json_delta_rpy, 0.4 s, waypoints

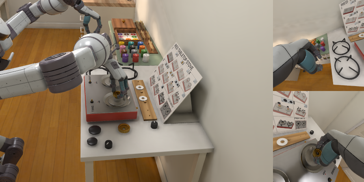R 742 -82 118, -1 -3 -100, 50 -87 2, 38, tips 22 29 153, 34 87 154, 9 87 154. L 643 415 243, 1 0 -100, -94 -33 -1, 24, tips 21 -36 153, 34 -80 154, 9 -80 155. Base. Camera 576 -1195 843, 19 82 -53, 98 -18 8

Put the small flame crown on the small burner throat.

{"right": {"position": {"x": -0.9, "y": 0.6, "z": -12.5}, "rotation": {"roll": 0.0, "pitch": -0.1, "yaw": 0.0}, "grip": 0.19, "thumb": {"thumb_x": 1.0, "thumb_y": 13.9, "thumb_z": -3.0}, "index": {"index_x": -1.0, "index_y": -7.5, "index_z": -1.7}, "middle": {"middle_x": -0.2, "middle_y": -6.5, "middle_z": -1.8}}, "left": {"position": {"x": -0.2, "y": 0.1, "z": -0.4}, "thumb": {"thumb_x": -0.2, "thumb_y": -0.3, "thumb_z": 0.1}, "index": {"index_x": 0.0, "index_y": -0.3, "index_z": 0.2}, "middle": {"middle_x": 0.0, "middle_y": -0.2, "middle_z": 0.1}}, "base": {"forward": 0.1, "left": 0.1, "turn_left": 0.0}}
